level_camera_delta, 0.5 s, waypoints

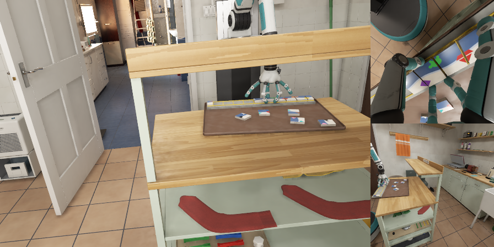R 388 463 1366, 0 100 0, -8 0 -100, 60, tips 0 -40 146, 111 -36 129, 20 30 146, -21 30 146, -109 -35 131. Base. Camera 496, -3 38 92, 100 9 0

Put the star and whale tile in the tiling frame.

R500477500500500500512t500496499i500500500m505505500r495505500l498499499 B500500500
